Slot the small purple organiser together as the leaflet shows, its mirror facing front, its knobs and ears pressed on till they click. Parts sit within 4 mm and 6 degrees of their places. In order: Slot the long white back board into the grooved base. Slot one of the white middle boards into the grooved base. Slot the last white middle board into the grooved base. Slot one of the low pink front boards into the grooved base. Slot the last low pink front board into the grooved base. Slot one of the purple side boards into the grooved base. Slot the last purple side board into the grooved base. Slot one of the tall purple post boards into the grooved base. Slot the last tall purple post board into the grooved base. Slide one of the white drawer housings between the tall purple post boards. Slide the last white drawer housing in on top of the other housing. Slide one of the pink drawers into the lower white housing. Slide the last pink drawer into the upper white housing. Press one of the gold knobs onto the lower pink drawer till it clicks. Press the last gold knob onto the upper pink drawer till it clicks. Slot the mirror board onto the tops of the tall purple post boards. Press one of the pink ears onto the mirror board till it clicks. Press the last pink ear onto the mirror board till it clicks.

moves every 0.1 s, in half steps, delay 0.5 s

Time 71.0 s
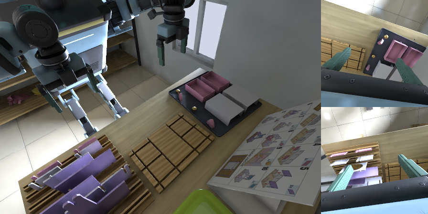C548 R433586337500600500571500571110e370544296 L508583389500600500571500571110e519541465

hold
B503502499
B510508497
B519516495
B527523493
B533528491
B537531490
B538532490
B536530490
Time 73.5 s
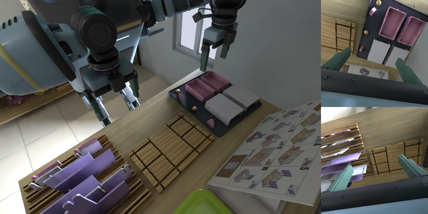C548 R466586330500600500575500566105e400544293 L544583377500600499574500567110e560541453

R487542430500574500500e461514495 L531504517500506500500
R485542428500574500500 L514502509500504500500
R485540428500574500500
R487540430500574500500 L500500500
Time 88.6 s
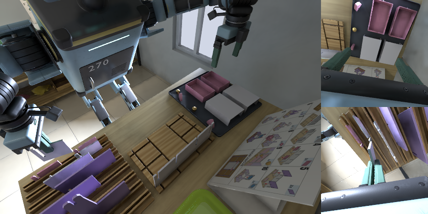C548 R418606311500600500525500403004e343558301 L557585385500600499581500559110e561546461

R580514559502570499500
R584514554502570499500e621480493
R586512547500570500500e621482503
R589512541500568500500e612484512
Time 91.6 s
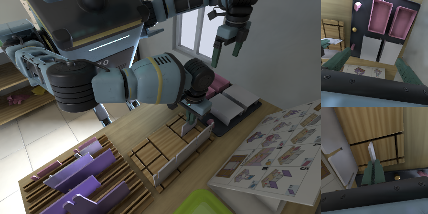C548 R523624341500600499434501575004e451558320 L557585385500600499581500559110e561546461

R500500500
hold
hold
hold
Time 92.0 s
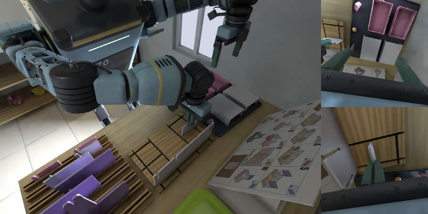C548 R523626341500600500434500575004e451559320 L557585385500600499581500559110e561546461

hold
hold
hold
R500502497
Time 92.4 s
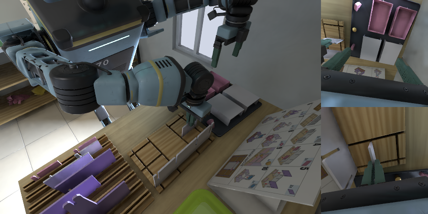C548 R523626341500600500434500575004e451559320 L557585384500600499581500559110e561546461

hold
R500502500
R497502502
R498504501
R500504500
R502508499
R500514500
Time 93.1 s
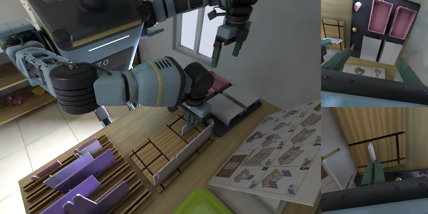C548 R523626341500600500434500575004e451559320 L557585385500600499581500559110e561546461

R500516500
R502500499500500500500
hold
hold
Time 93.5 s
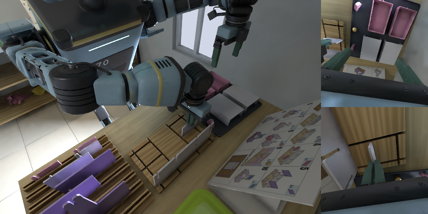C548 R523626341500600500434501575004e451559320 L557585385500600499581500559110e561546461

hold
R500500500
hold
hold
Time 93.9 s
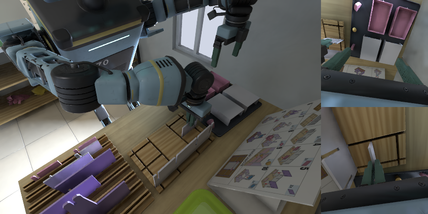C548 R523626341500600499434501575004e451559320 L557585385500600499581501559110e561546461

R498500501
R498502504
R500502500
R503502498503500500500
hold
R500504500
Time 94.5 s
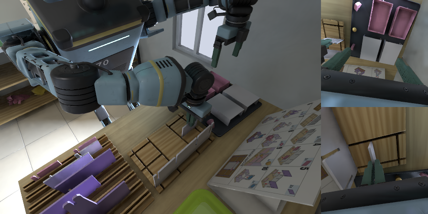C548 R523626341500600499434501575004e451559320 L557585385500600499581500559110e561546461

R501508502
R501512502
R500514500
hold
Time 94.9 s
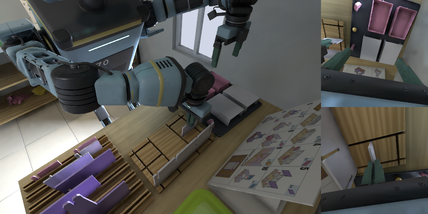C548 R523626341499600500434499575004e451559320 L557585385500600499581500559110e561546461

R500500500500500500500
hold
R500502500502500499500
hold
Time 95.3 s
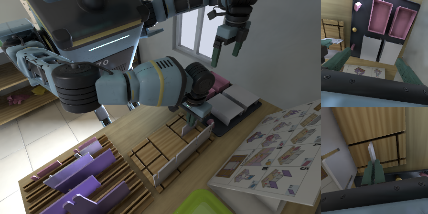C548 R523626341499600499434500575004e451559321 L557585385500600499581500559110e561546461

hold
hold
hold
R503502498
hold
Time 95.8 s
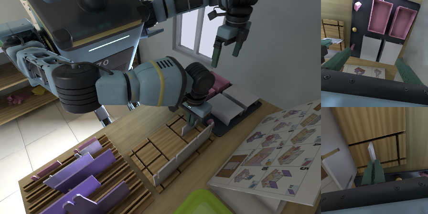C548 R523626341499600499434500575004e451559320 L557585385500600499581500559110e561546461

R500502500
R496504505
hold
R500504500
R502508499
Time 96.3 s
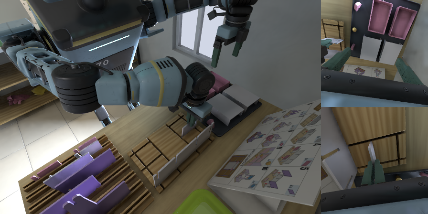C548 R524626341499600500434499575004e451560321 L557585385500600499581500559110e561546461

R502514499
R500514500
hold
hold
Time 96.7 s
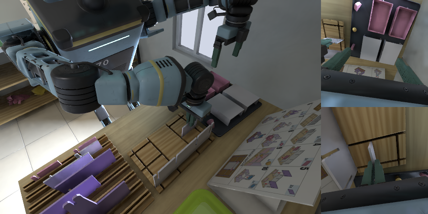C548 R523626342500600499434501575004e451559320 L557585385500600499581500559110e561546461

R502502499500500500500
hold
hold
hold
R500500500500500500500
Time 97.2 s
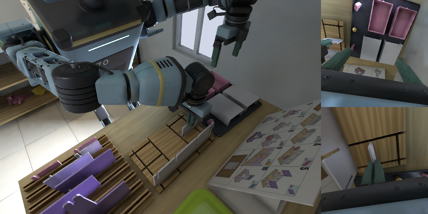C548 R523626341499600499434500575004e451559321 L557585385500600499581500559110e561546461

hold
hold
hold
R500500500500500500510
R500500500500500500508
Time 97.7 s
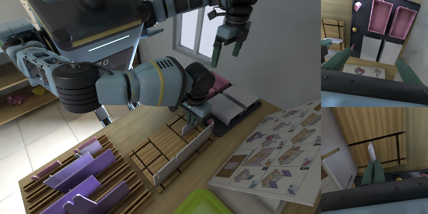C548 R524626341499600499434500575004e451559321 L557585384500600499581500559110e561546461

hold
hold
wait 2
R500482500502500499510
R494464499
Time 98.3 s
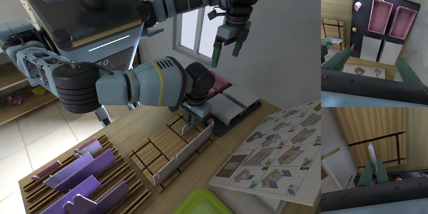C548 R524626341499600499434500575012e451559321 L557585385500600499581500559110e561546461

R471456492
R443460485
R412476474
R387494468500500500500
R375504465
R371504465
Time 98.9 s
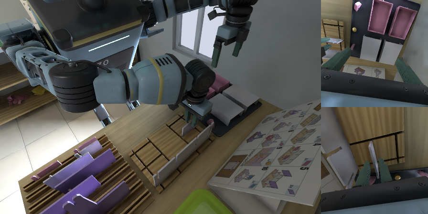C548 R522621341500600500434500575022e449556318 L557585385500600499581501559110e561546461

R372502467
R372504467e382488454
R372504464
R372504464
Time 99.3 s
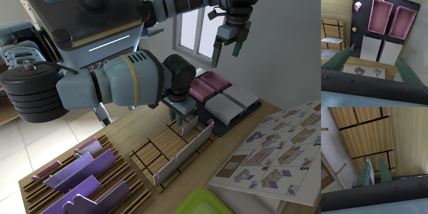C548 R502617336500600499434501575022e430551303 L557585384500600499581501559110e561546461

R369504464
R372504464
R376504466e362510507
R386504469
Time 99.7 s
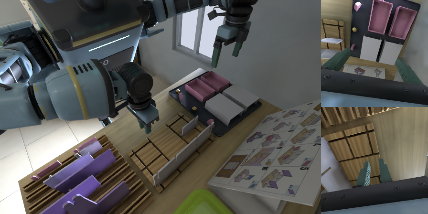C548 R475618329501600499434501575022e405549292 L557585385500600499581501559110e561546461

R415502477
R442502484
R473502491498500501500
hold
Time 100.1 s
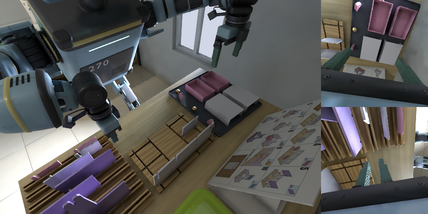C548 R447619321501600500434500575022e374552291 L557585384500600499581501559110e561546461

R500500500
hold
R500504500
R500520500
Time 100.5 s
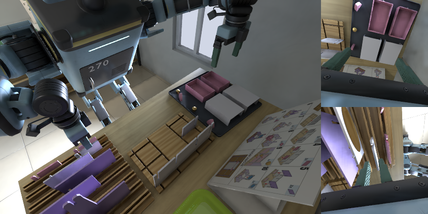C548 R431619317501600500434500575022e358555294 L557585385500600499581501559110e561546461

R501538502501500502500
R501546502
R500542500
R500526500
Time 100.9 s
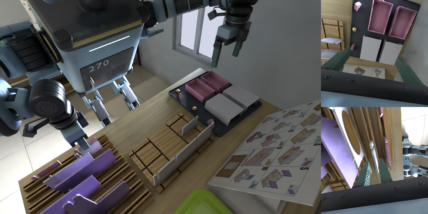C548 R431619317500600500434501575022e358555294 L557585385500600499581501559110e561546461

hold
hold
hold
R500498500500500500478
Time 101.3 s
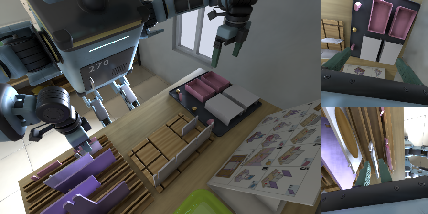C548 R431627317499600500434499575022e360558293 L557585384500600499581500559110e561546461

hold
R500500500
hold
hold
hold
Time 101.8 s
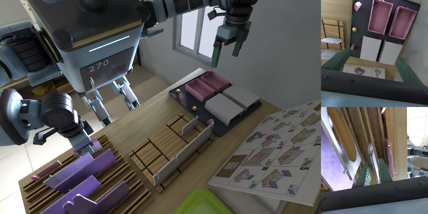C548 R431629317500600500434500575021e360559293 L557585385500600499581500559110e561546461

R501476502
R508456504e503476500
R531458517e537468492
R552472528
R552486526
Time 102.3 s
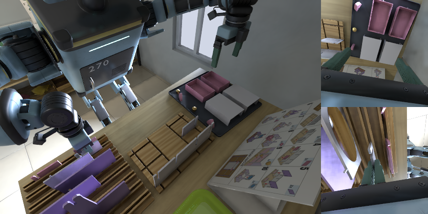C548 R431629317500600500434500575004e360559293 L557585385500600499581500559110e561546461

R539496518
R530500513
R528500514
R530500513
